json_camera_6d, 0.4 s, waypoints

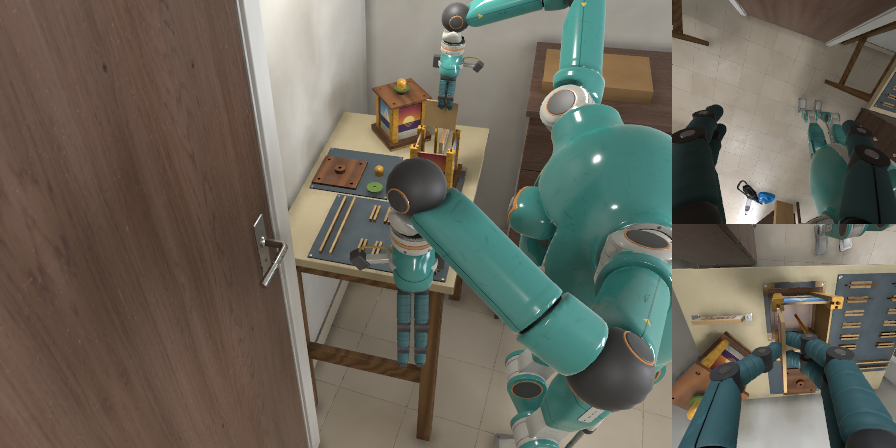R 300 -327 1670, 1 78 62, -28 60 -75, 0, tips 0 -9 145, 12 7 146, -12 7 146. L 108 131 892, 5 74 67, 7 -67 74, 126, tips 0 75 145, 12 -74 147, -12 -74 147. Base. Camera 1111, -5 -75 -66
{"right": {"position": [0.300, -0.327, 1.670], "rotation": [0.961, 0.166, -0.223, -0.278, 0.598, -0.752], "gripper": 0.000, "thumb": [0.000, -0.009, 0.145], "index": [0.012, 0.007, 0.146], "middle": [-0.012, 0.007, 0.146]}, "left": {"position": [0.108, 0.131, 0.892], "rotation": [-0.997, -0.006, 0.083, 0.065, -0.669, 0.740], "gripper": 0.126, "thumb": [0.000, 0.075, 0.145], "index": [0.012, -0.074, 0.147], "middle": [-0.012, -0.074, 0.147]}, "base": [0.000, 0.000, 0.000]}

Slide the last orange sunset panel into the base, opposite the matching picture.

{"right": {"position": [0.302, -0.322, 1.674], "rotation": [0.961, 0.166, -0.223, -0.278, 0.597, -0.752], "gripper": 0.000, "thumb": [0.000, 0.002, 0.139], "index": [0.012, -0.002, 0.142], "middle": [-0.012, -0.002, 0.142]}, "left": {"position": [0.108, 0.131, 0.892], "rotation": [-0.997, -0.006, 0.083, 0.065, -0.669, 0.740], "gripper": 0.126, "thumb": [0.000, 0.075, 0.145], "index": [0.012, -0.074, 0.147], "middle": [-0.012, -0.074, 0.147]}, "base": [0.000, 0.000, 0.000]}
